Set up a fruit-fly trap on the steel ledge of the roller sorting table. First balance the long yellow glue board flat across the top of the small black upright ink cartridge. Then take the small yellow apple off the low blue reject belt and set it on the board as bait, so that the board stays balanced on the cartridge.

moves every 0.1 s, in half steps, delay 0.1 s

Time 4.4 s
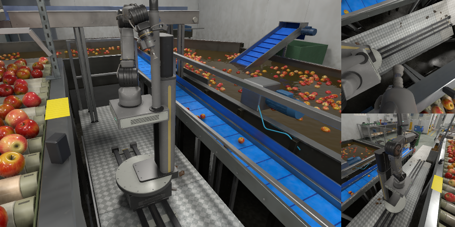C526 R484551500536591480521471407040e437514592

hold
B500503498
B500510495
B499521489
B499532483
B499541479
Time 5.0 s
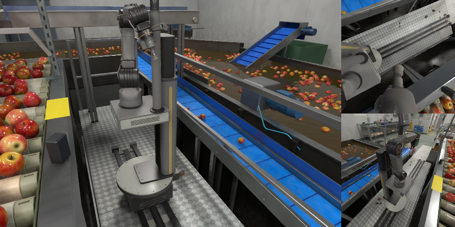C526 R485551494536591479519471406040e440514588

B497548475
B496555471
B495561468
B493564466
B491565465
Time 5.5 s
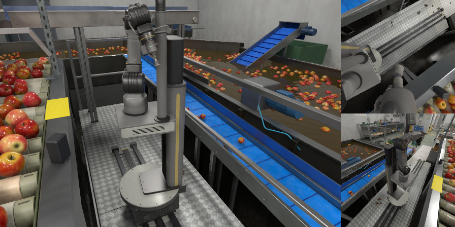C526 R489551460533591475507471405040e456514558

B489566465
B487565466
B486561467
B487555470
B487548473
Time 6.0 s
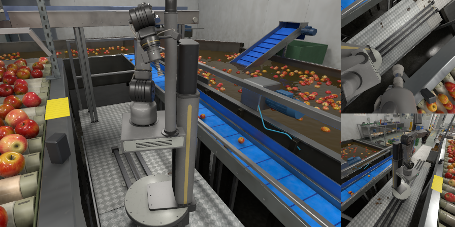C526 R493551429530591471496471404040e470514533

B487540477
B490533482
B493524487
B495513492
hold
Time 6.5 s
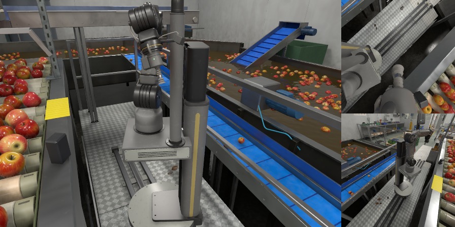C526 R495551410527591469489471405040e481514513

hold
hold
hold
hold
hold
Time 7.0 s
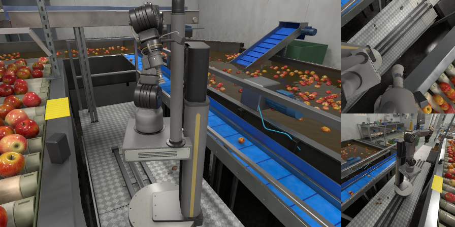C526 R494551411527591469489471405040e481514513

R496500498
R482502495498498504500
R460506491496496508500
R435512486492496513500
R407516484490494517500e512500492
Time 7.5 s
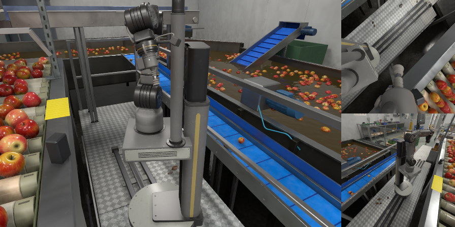C526 R488552409524591467492468405040e481514512

R383518488491492523500e515498487
R362522497492490527500e511498485
R345526511493488532500e510498483
R332528531496486537500e510498483
R325530549501484540500e509498482
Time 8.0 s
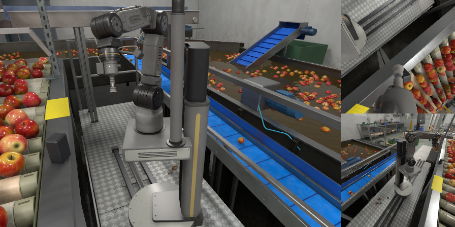C526 R447559410503592461513461409040e484513508

R324532572507482542500e506498481
R328532596514482541500e505498479
R342534616519482538500e504498481
R358534632524480535500e502498482
R379530641527480532500e501498484
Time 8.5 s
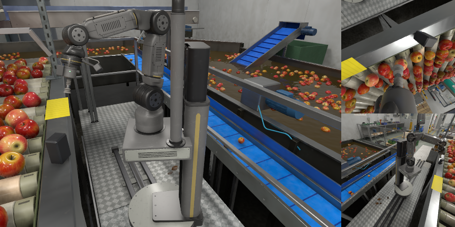C526 R403568437476593471540482410040e485513502

R403528644530482526500e500498486
R424526640531482520500e498500487
R441524630527484515500e498500489
R458520616525486512500e499500491
R474516596522488507500e500498493
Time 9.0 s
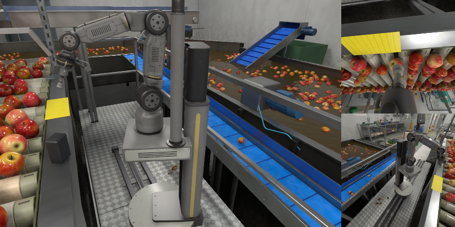C526 R384574471464592488554510416040e484513500

R485512573518492505500e498498494
R491508547512494504500
R496504522
hold
hold
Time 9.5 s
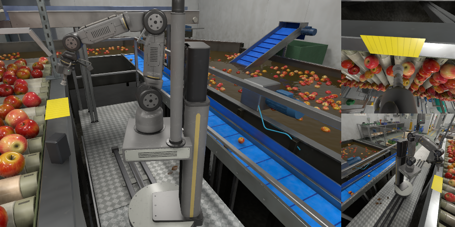C526 R380577485461592496559521422040e484512499

hold
R492512503503496493500
R482526505505490487500
R471540508508484480500
R468546510509480477500
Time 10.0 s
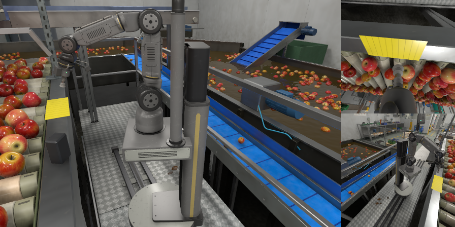C526 R378580486468595497564519425040e479512497

R465550509507478475500
R465552509508478473460
R465554509506478474500
R468558510504478478500
R476560507502484482500
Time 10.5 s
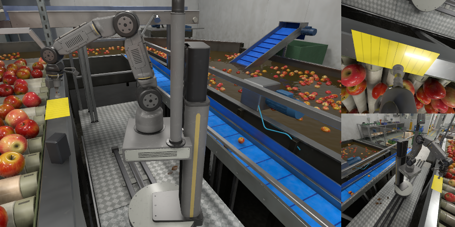C526 R368595488492600499581506442040e456514491

R483560504501490487500
R491550501501494494500
R499536503
R501518502
hold
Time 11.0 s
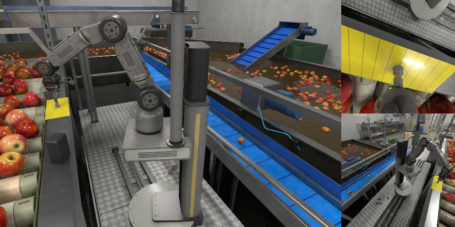C526 R365608489500600500585500448000e443518488

hold
hold
hold
R500482500
R501458497
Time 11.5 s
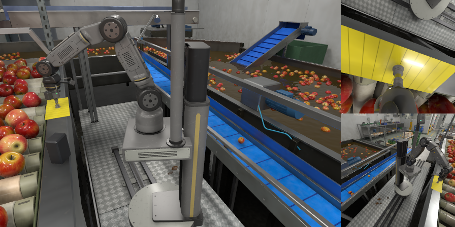C526 R365606489500600500585500448000e443518488

R504432488499500503500
R510418476498500504500
R519418458494500509500
R530424441493500515500
R535432430491500516500
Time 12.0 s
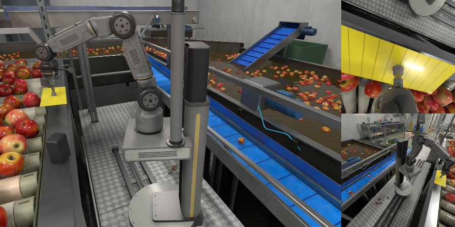C526 R369586480492600497585505448000e457514490

R534436426491500516500
R536442425491500516500
R537444424491500516500
R538448421490500514500
R538452418491498511500
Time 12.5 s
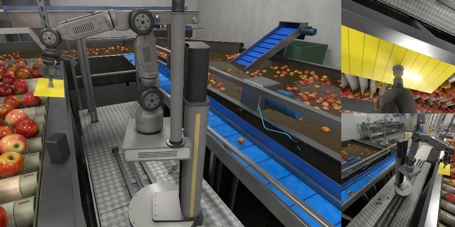C526 R378571461479597490584513447000e470512493

R539456415490498510500
R540462414490500507500
R541466411491500504500
R541470411489498502500
R541476411490498500500
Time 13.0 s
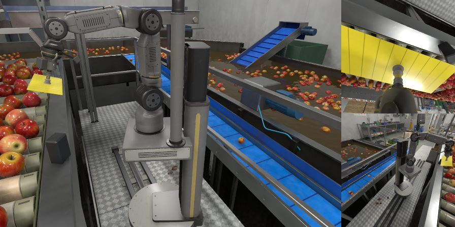C526 R391560435472594480583513446000e477512494

R543480410490498500500
R543482407490498500500
R543484407491498497500
R543488407491498494500
R543488407489498495500
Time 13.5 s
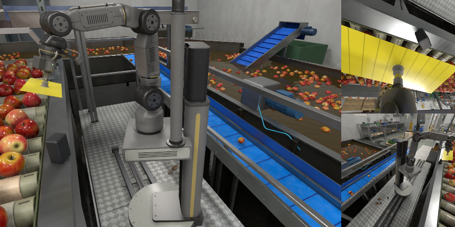C526 R403555410475593472584507447000e473512490

R543488410489498495500
R540488414491498497500
R534490426492498496500
R528492445493498497500
R516496470
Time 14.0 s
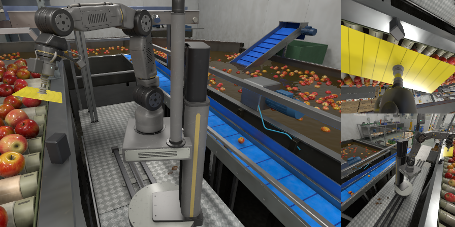C526 R413552389478591464585500448000e466513483

hold
hold
hold
hold
hold
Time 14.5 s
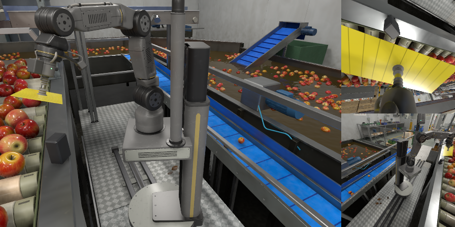C526 R414552388478591464585500448000e466513482

R498500501
hold
hold
hold
R499516503507500495500
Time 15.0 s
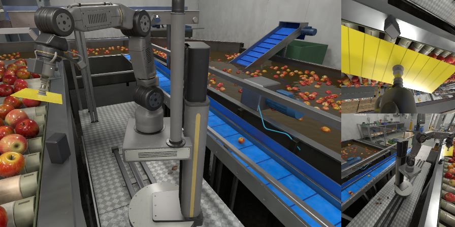C526 R413552388478591464585500448000e466513482

R499534503513500491500
R499548503519500489500
R501556504524500486500
R501564504528500484500
R501572504529500482500
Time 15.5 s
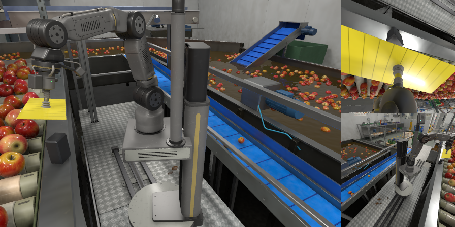C526 R414563389488597479585500448000e461514478

R502574506526500485500
R501572504523500487500
R499562503516500491500
R501552502508500494500
R501538502
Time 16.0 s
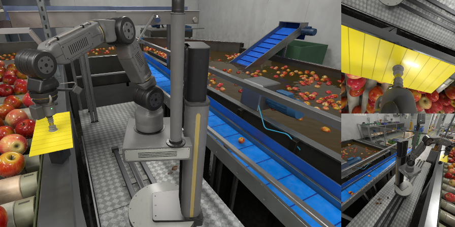C526 R414583390500600500585500448000e451519468

R500524500
R500512500
hold
hold
R500502500500500500530
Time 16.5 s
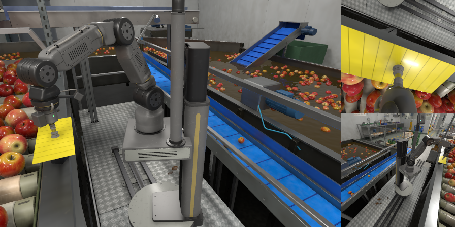C526 R414586390500600500585500448000e451520467

hold
hold
hold
hold
hold
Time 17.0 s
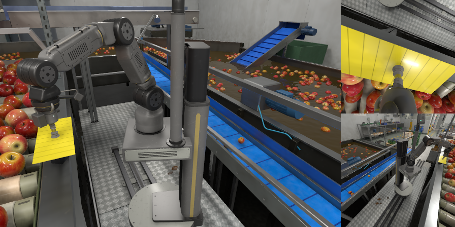C526 R414587390500600500585500448040e451520467

hold
hold
R500492500
R500478500
R499456506
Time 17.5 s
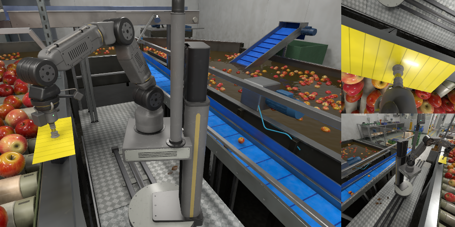C526 R414584390500600500585500448040e451519468

R499436516501504502500
R497434538502510503500
R494450569503518505500
R491472593503524505500
R491488601503526508500
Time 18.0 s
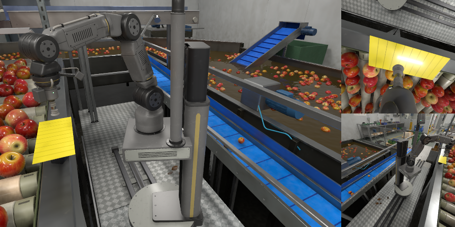C526 R412571404497600502578504438040e459515478

R491498603503526508500
R492500605503526508500
R492500605503526508500
R492500605504528509500
R491500603504528509500
